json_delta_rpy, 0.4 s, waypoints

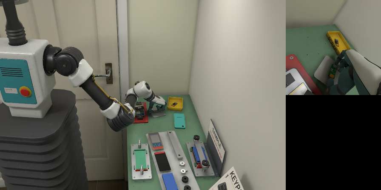R 375 -533 10, 0 0 -100, 53 -85 0, 30, tips 16 16 107, 16 78 108, 7 44 75, -10 40 66, -21 39 60. Base. Camera -948 -572 986, 83 8 -55, 10 -100 1

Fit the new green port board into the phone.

{"arm": {"position": {"x": 0.2, "y": -1.3, "z": 0.6}, "grip": 0.30, "thumb": {"thumb_x": 0.0, "thumb_y": 2.4, "thumb_z": 0.0}, "index": {"index_x": 0.4, "index_y": -2.0, "index_z": 0.0}, "middle": {"middle_x": 0.0, "middle_y": 0.0, "middle_z": -0.8}, "ring": {"ring_x": -0.1, "ring_y": 0.2, "ring_z": -0.6}, "little": {"little_x": 0.3, "little_y": -0.1, "little_z": 0.0}}}
